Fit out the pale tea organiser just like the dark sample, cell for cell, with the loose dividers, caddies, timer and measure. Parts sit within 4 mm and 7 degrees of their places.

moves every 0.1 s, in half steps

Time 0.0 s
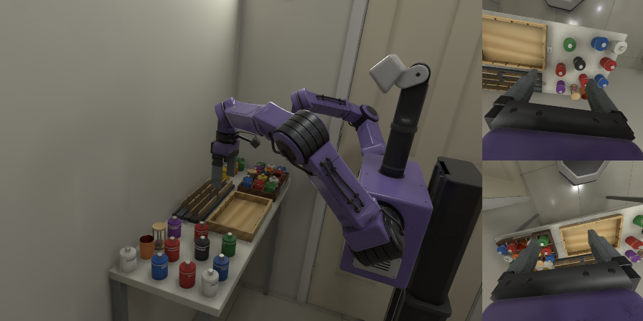C521 R559606551500600500462500408094e633569585 L494609487500600500461500408094e533546413

hold
R486506499
R464514497
R439524493
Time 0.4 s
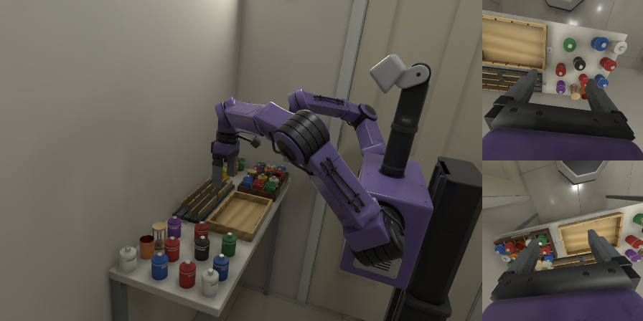C521 R555607551500600500462500408094e631568585 L494608487500600500461500408094e533546413

R416532490
R405536489
R398538490e410492482
R398538490e409500480
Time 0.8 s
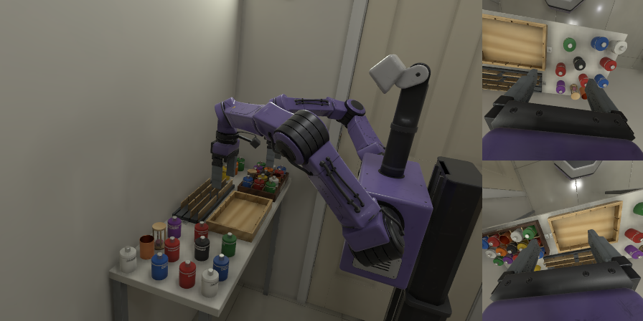C521 R538613549501600500462500408094e617564581 L494609487500600500461500408094e533546413

R400540489e411504476
R414534489e426506477
R431528491
R456516495
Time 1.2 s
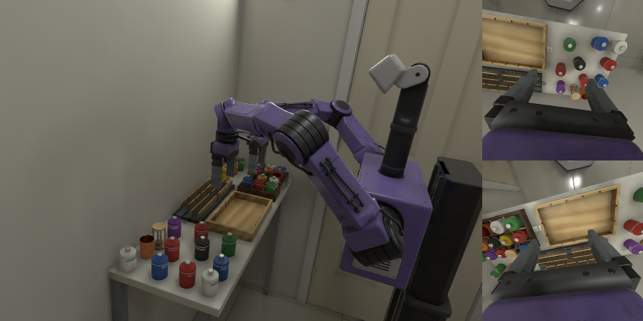C521 R523619547501600500462500408094e603565577 L494609487500600500461500408094e533546413

R478508498
hold
hold
hold
hold
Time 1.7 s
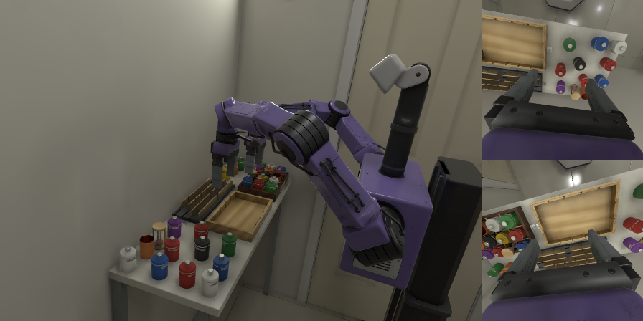C521 R522620547500600500462500408094e600565576 L494609487500600500461500408094e533546413

R499494498 L500494500
R500482500e500482500 L500482500e500482500
R502464499e500464500 L500464500e500464500
R502448499e500450500 L502448499e500450500
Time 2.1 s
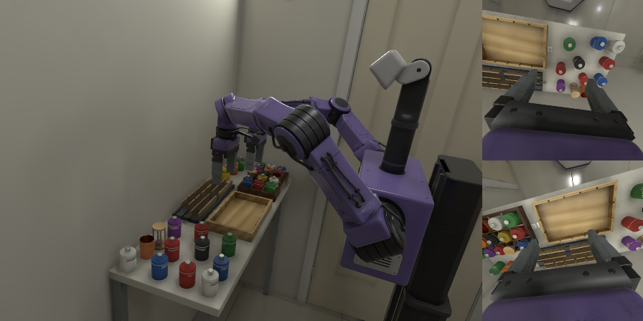C521 R522616547500600500462500408094e601562576 L494604487500600500461500408094e533543413

R502438499e501444497 L502438499e503446501
R500440500e501446497 L502440499e503448501
R500446500e500450500 L500446500e501450502
R500452500e500452500 L500452500e500452500
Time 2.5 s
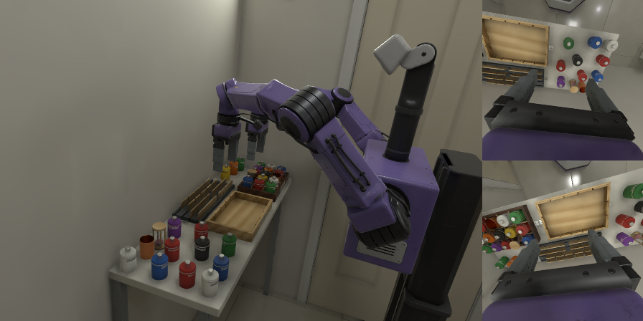C521 R522605547500600500462500408094e601553576 L494594487500600500461500408094e534534413

R500456500e498454501 L500456500e498452501
R500466500e499458503 L500468500e496456500
hold
hold
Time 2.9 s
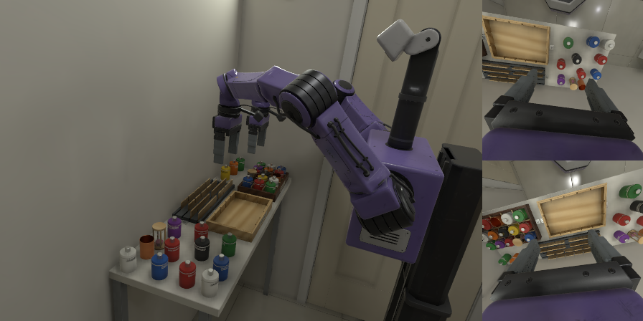C521 R522600547500600500462500408094e600545576 L494589487500600500461500408094e533526413

hold
hold
hold
hold
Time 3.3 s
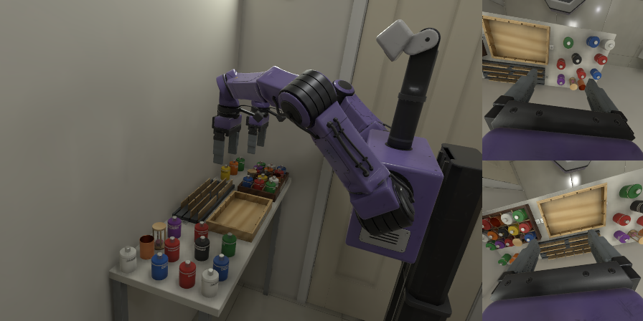C521 R522600547500600500462500408094e601545576 L494589487500600500461500408094e533526413

B500500498
L500498500 B500500491
B500500478
B500500463
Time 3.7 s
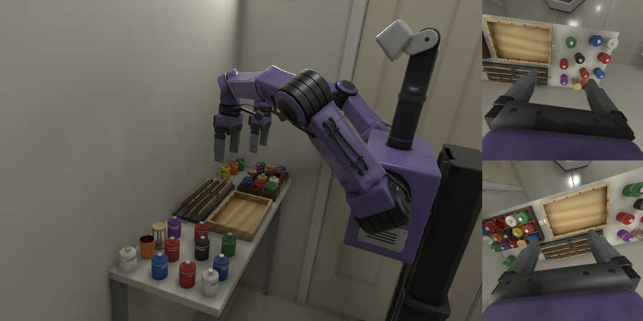C521 R525600551500600500458500409094e604545577 L495589492500600500457500409094e532526416

R503500505 L503498505 B500500450
B500500440
B500500432
R503500500 L501500502 B500500427
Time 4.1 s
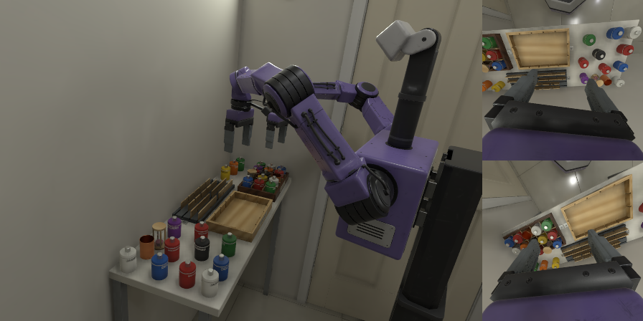C521 R545600568500600500442500419094e625545578 L505589516500600500441500419094e526526432

B500500425
B500500425
B500500429
B500500435
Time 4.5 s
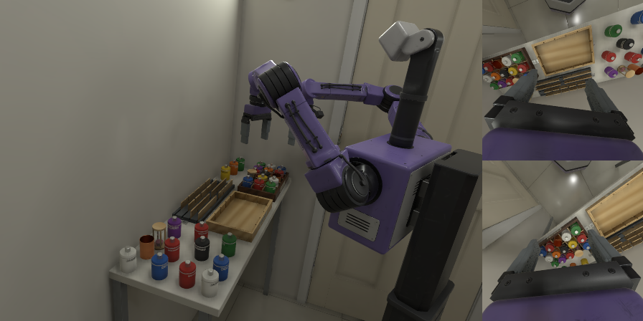C521 R572600582500600500426500433094e652545575 L521589540500600500425500434094e524526454

B500500444
B500500455
L498500496 B500500468
R497498498 B500500482
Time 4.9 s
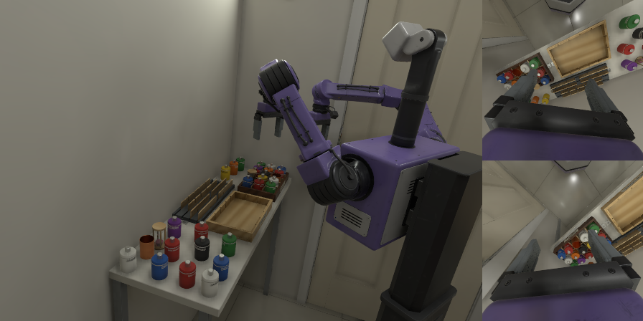C521 R588600587500600500418500443094e669545569 L532589551500600500418500443094e524526467

B503500494
R495498497 L495500497 B514500500
B529500502
B543500501
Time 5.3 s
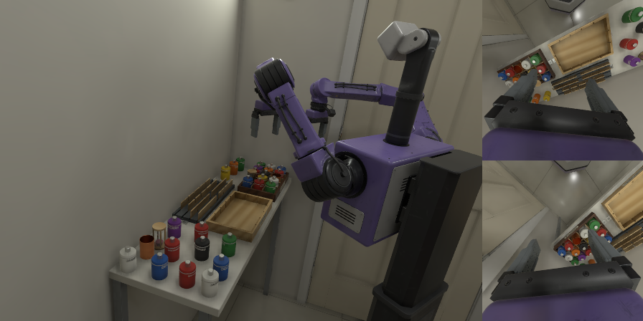C521 R583599592499600501418500443094e666545573 L528588557500600501418500443094e521526473

B552500500
B556500500
B554500500
L503496495 B547500500
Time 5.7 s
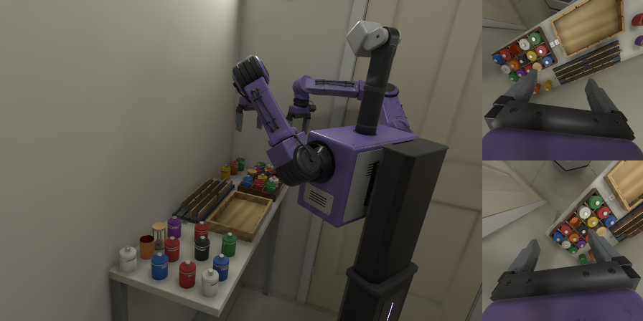C521 R569600613500600500418500443094e653545592 L514589578500600500418500443094e508526492

B534500500
B518500500
B505500504
B500500514
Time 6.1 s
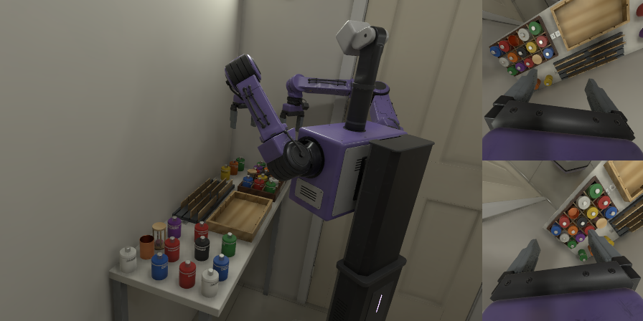C521 R565600618500600500418500443094e647545600 L509589583500600500418500443094e503526499

R504496493 B499500528
R496500500 B500500542
R492504502 L492504502 B500500553
R493502500 L494502498 B500500562
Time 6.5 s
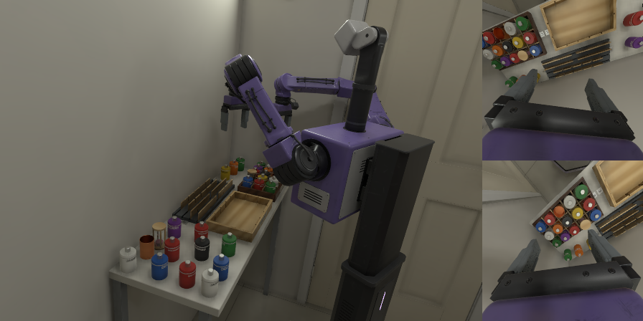C521 R547600612500600500426500432094e634545605 L497589570500600500426500433094e502526488

B500500569
B500500574
R500498497 B500500576
B500500575
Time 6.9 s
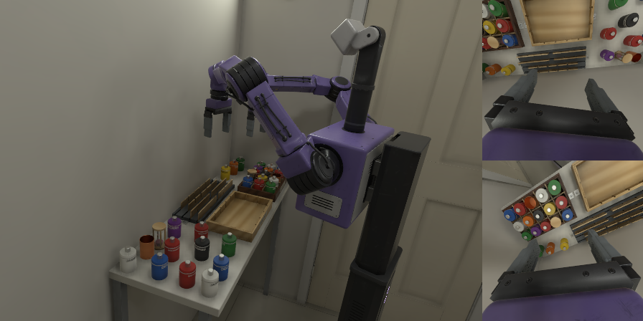C521 R521600597500600500443500418094e608545609 L482588544500600500443500418094e504526467

L497502500 B500500571
L500500500 B500500565
B500500556
B500500545
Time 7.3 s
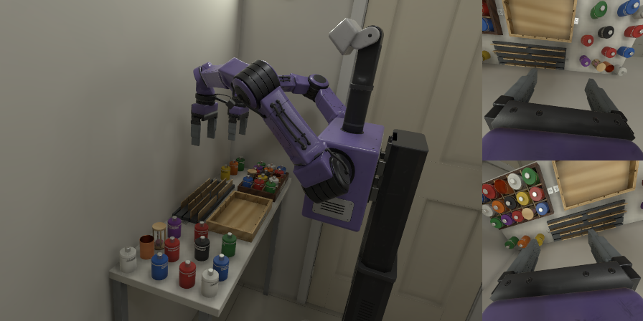C521 R502600581500600500459500409094e584545608 L473589521500600500459500409094e510526448

R504500502 B500500533
L502500503 B500500519
hold
R502500504 L503500505
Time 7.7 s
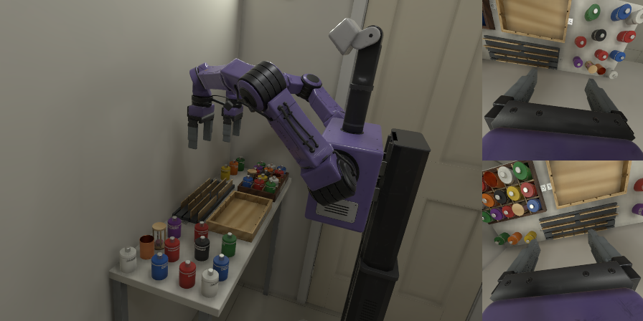C521 R498600576500600500464500407094e576545607 L472589515500600500463500407094e513526442

hold
hold
hold
hold
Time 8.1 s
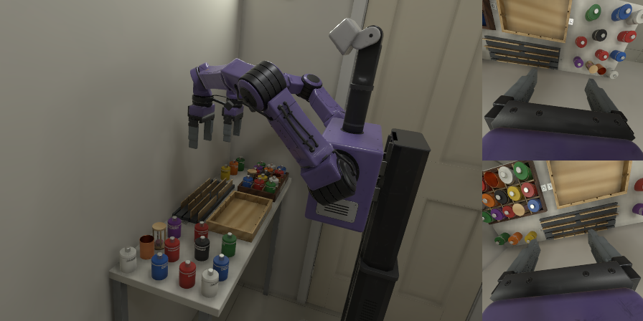C521 R498600576500600500464500407094e576545607 L472589516500600500463500407094e512526443

R489516497500480500460 L498518479500500500463
R478536493500460500460 L494538455
R464558487500434500460 L489560429
R453572484500418500466e449556498 L483572414
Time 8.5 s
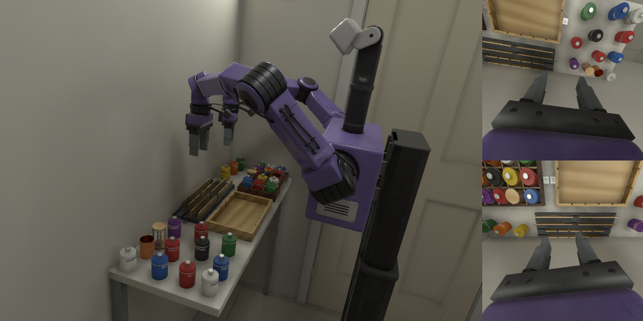C521 R494607575500600500491500400034e572548607 L471596508500600500463500407057e512526437

R448582483500406500500e445566495 L484578406e485520422
R446586483501404502500e445570491 L485580408e486526423
R448588483501402502500e447570485 L488584414e486530431
R448590483501402502500e449572482 L489590420e486532440
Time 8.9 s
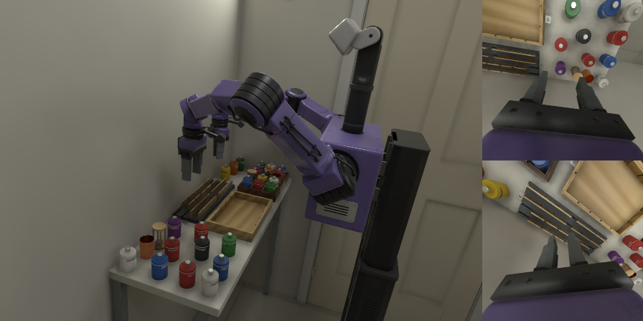C521 R485620573501600500542500409024e562560605 L468609493500600500463500407057e509530423

R449600484501406502500e452576478 L491596432
R451608485499410503500e452578473 L493600445
R459612488499424503500e462576475 L495598462
R468610490499440503500e469570476 L498594474
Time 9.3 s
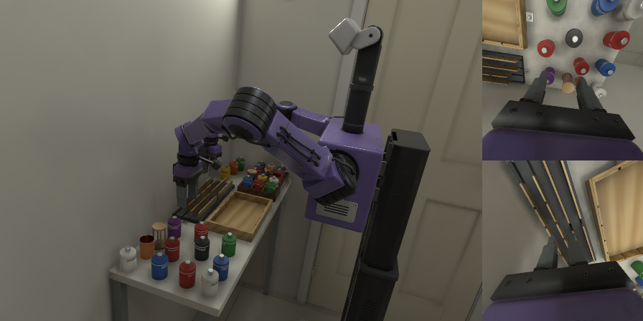C521 R476642569501600500586499449024e554574601 L467629482500600500463500407057e505537417

R478604493501458502500e479564477 L500582487e484524500
R486598494501472502500 L499566494e480522509
R492584498501484502500 L499540498
R495568498501492502500
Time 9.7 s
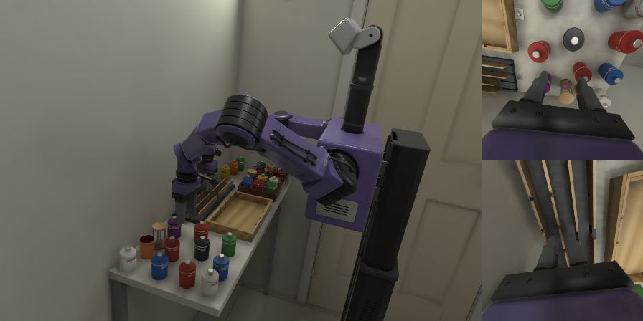C521 R473659569501600500594500465024e550584597 L466640481500600500463500407057e502541418

R498542501
L502498499
hold
R500500500
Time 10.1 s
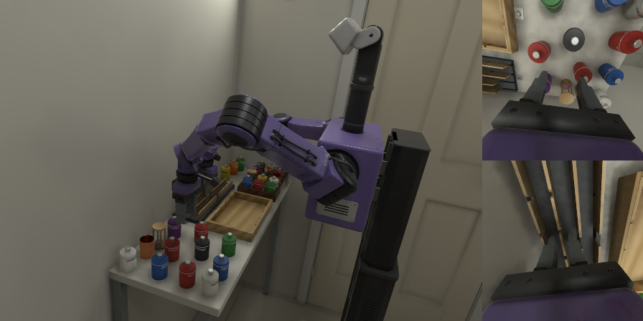C521 R473662569500600500594500466024e550587596 L467640480500600500463500407057e502541418

hold
hold
L500500500
hold
hold
R500500500500500500476
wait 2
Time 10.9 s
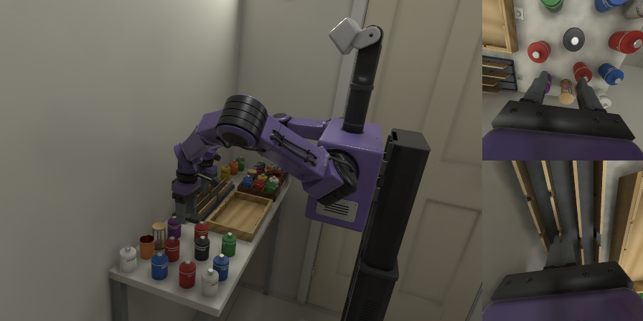C521 R473662569500600500594500466003e550587596 L467640480500600500463500407057e502541418

hold
R502482499
R505452497e506482511
R517424489
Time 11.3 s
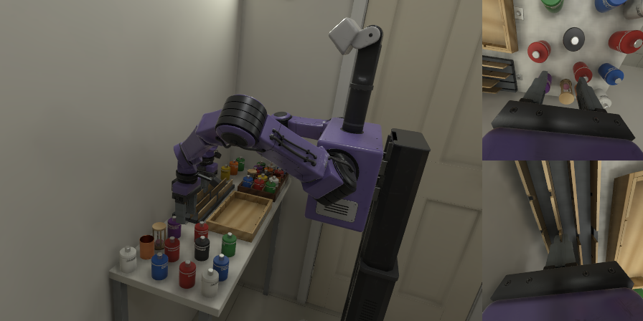C521 R473658568500600500594500466003e550585597 L466640481500600500463500407057e502541418

R538408473
R563418457
R586444441e535462536
R602474432e536476533
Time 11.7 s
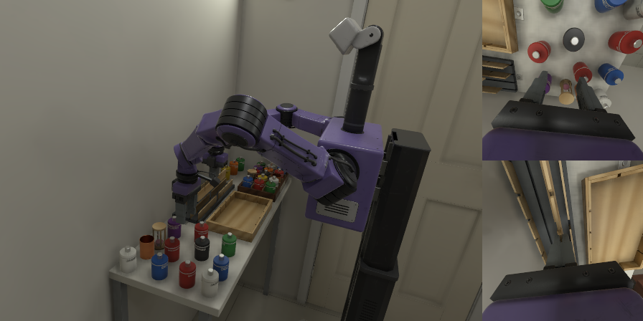C521 R485645560499600501594501465003e555577602 L467640480500600500463500407057e502541418

R610494426e534484530
R612504425e524484519
R613506422e520490516
R613508422
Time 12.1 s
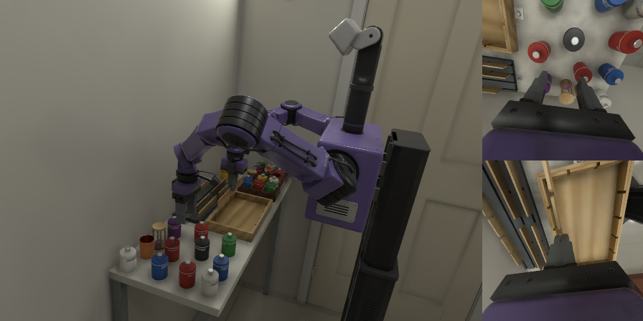C521 R505645546499600501594501465003e560574607 L467640480500600500463500407057e502542418

R611510423
R595522436e495500496
R567540455499498498500
R537542476
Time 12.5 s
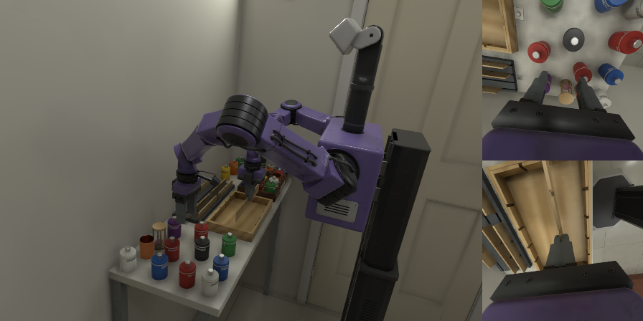C521 R520650536500600501594500466003e560574607 L467640480500600500463500407057e502541418

R515528490
hold
hold
hold
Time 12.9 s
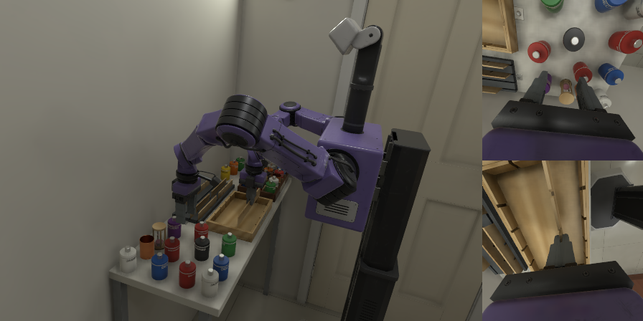C521 R521652535500600500594500466003e560575606 L467640480500600500463500407057e502541418

hold
R500500500
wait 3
R500508500
R501514502
R501516502
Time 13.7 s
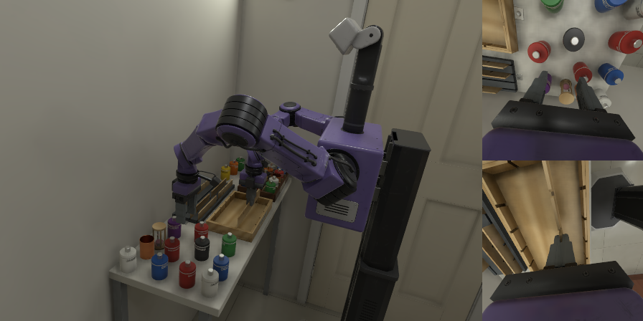C521 R521653535500600500594500466003e560576606 L467640480500600500463500407057e502541418

R499512503500502500500
R496506502
R494504501
R492504502500500500500
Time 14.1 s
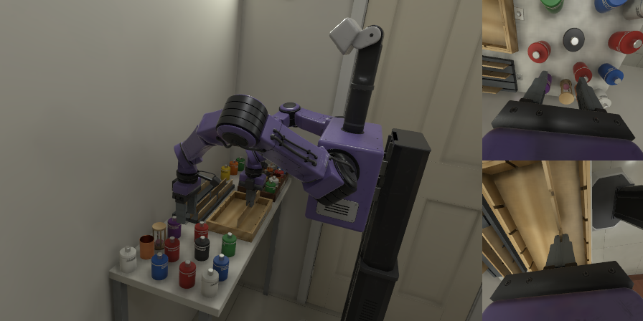C521 R521654535500600500594500466003e559576606 L467640480500600500463500407057e502541418

R490504503
R494504501
R496500497
R501500497
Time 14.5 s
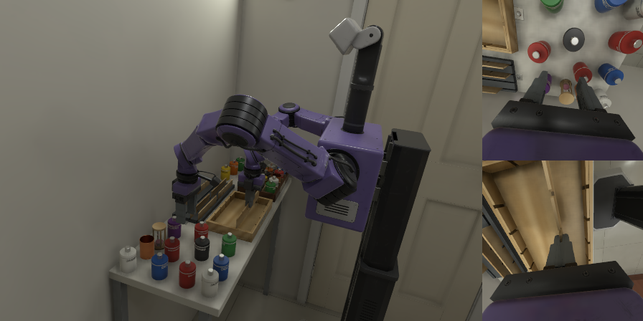C521 R520655536501600500594499466003e559577606 L467640480500600500463500407057e502541418

R503500496
R505500497
R505500497
R504502498
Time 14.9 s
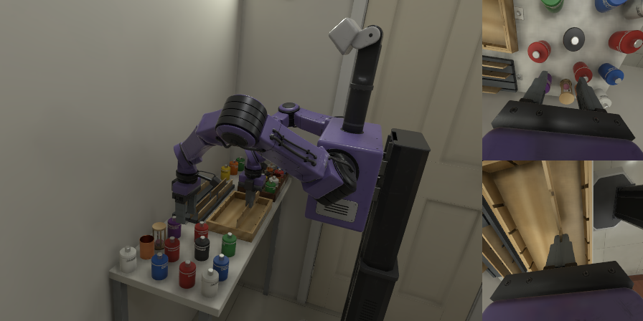C521 R520655535500600501594500466003e559576606 L466640481500600500463500407057e502541418

R501502502
hold
hold
hold
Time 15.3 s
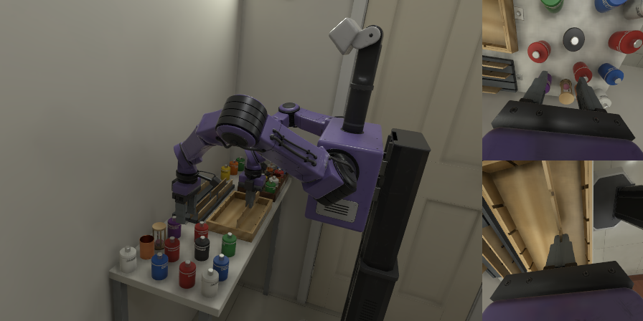C521 R521655535500600500594500466003e559577606 L467640480500600500463500407057e502541418

R500514500e498518501
R498528501
R498536501
R500534500
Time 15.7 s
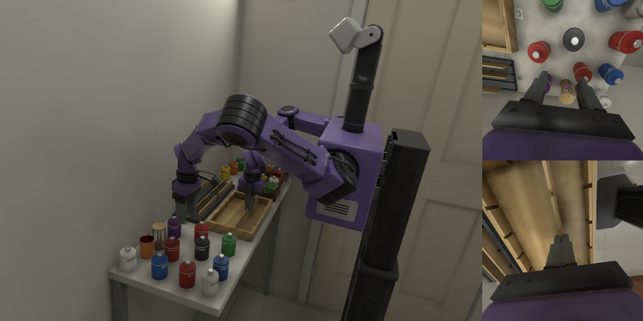C521 R520660535500600500594500466003e559580606 L467640481500600500463500407057e502541418

R500522500
hold
hold
R500502500500500500521
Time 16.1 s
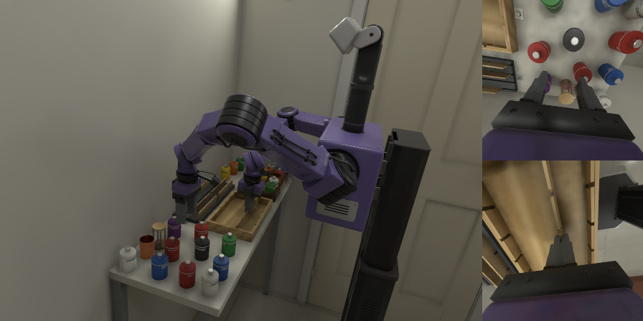C521 R520662535500600500594500466003e559581605 L467640480500600500463500407057e502541418

hold
hold
hold
R500494500
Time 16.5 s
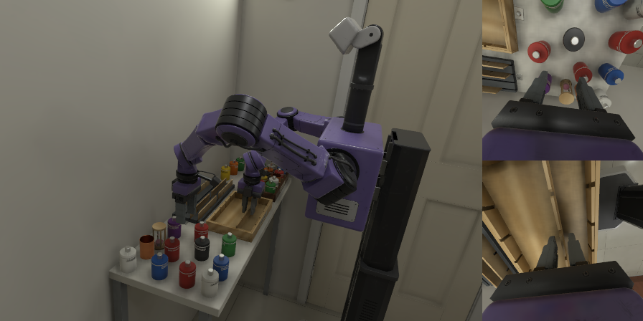C521 R520662535500600500594500466024e558581605 L467640480500600500463500407057e502541418

R500468500
R495438503e508468507
R476416515502500504500e511456508
R455414531503500505508e514460509
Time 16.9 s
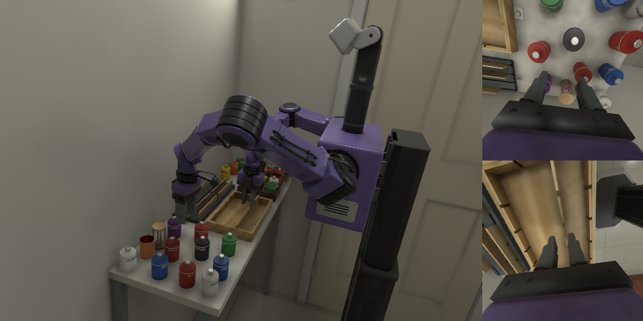C521 R518651537499600501594501466024e560576606 L467640480500600500463500407057e502541418

R425438551503500510500
R405472564504500512500
R392498573505500513500e501510502
R388508575506500515500e494520497
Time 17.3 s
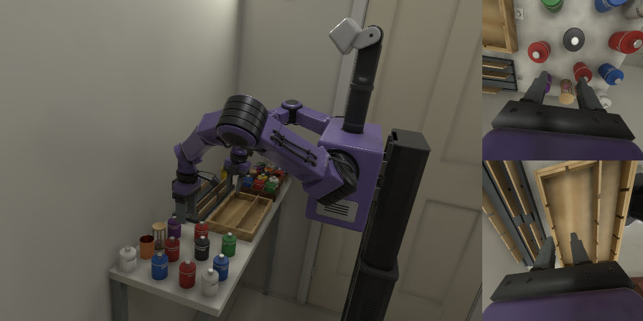C521 R501646548492600503594509466032e561573607 L467640481500600500463500407057e502541418

R388510575506500515500e490524494
R389510573507500517500e485524490
R389516573507500517500e481526485
R393524571506500515500e476526481
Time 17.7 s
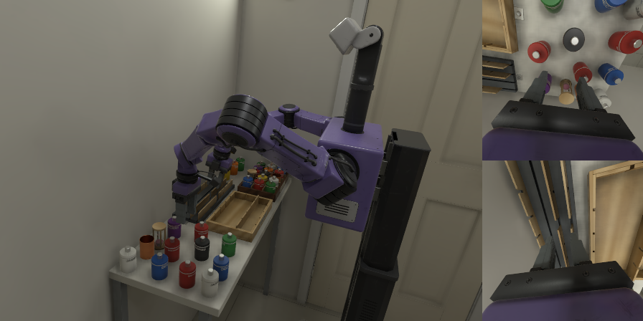C521 R481648562483598507592518466032e559578606 L467640480500600500463500407057e502541418

R404542562505500513500e476534476
R422560549504500512500e475542475
R448566530e482542478
R468562517
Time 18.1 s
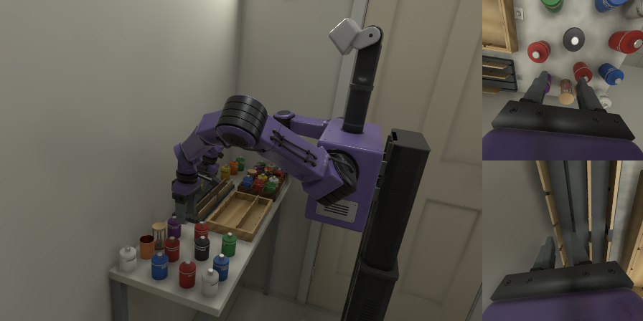C521 R468658570478597508591523466032e554584601 L467640481500600500463500407057e502541418

R485540506
hold
hold
R500502500
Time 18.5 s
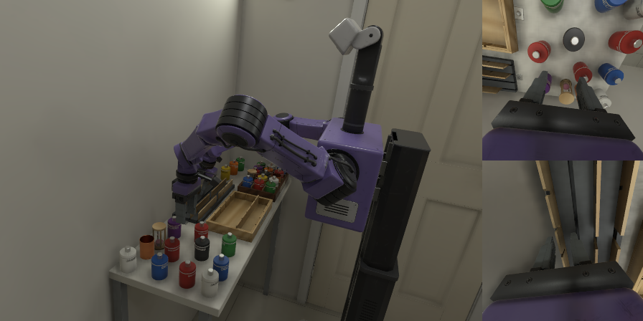C521 R466661570477597509591524467032e553587599 L467640480500600500463500407057e502541418

hold
hold
hold
R502500499500500500468
hold
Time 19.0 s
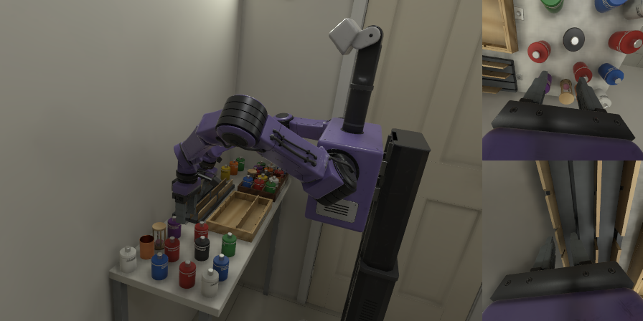C521 R466662570477597509591524467032e553587600 L467640480500600500463500407057e502541418

hold
hold
R504496498
R509474495
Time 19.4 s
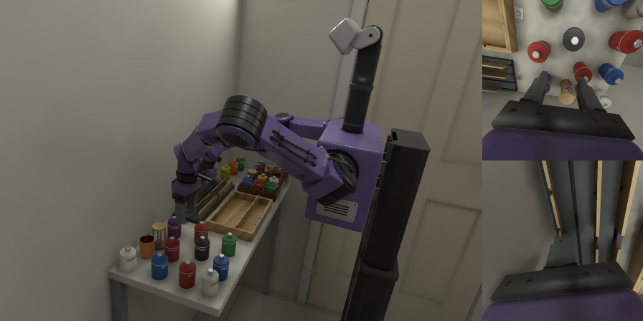C521 R466661571478597508591524467003e553587599 L466640480500600500463500407057e502541418

R519446490
R536414479499500498500e519456524
R556404468498500496500e523454526
R569418454497500490500e523456522 Le500498500
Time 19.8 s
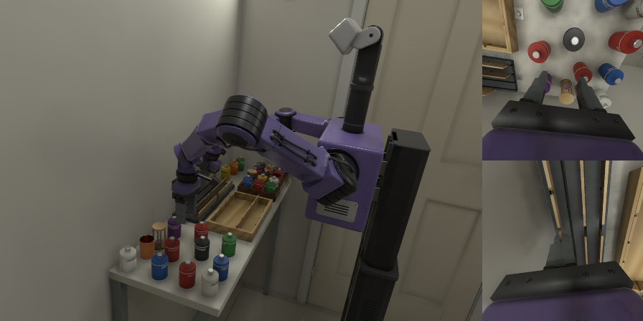C521 R472650567478597508591523467003e556581603 L467640480500600500463500407057e502541418

R577440445495500487500e521460518
R589464432495500482500e516468512
R598480425494500480500e511476508
R603494420494500480500
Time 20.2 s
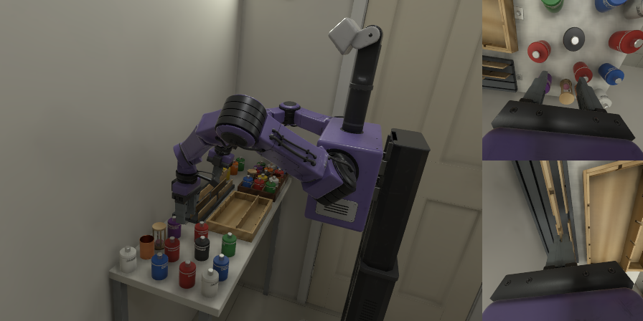C521 R487641556486599505593515466003e559574606 L466640481500600500463500407057e502541418

R603504420494500480500
R596518424494500480500e495492496
R584532433493500483500e493508495
R559548453495500487500e490524494
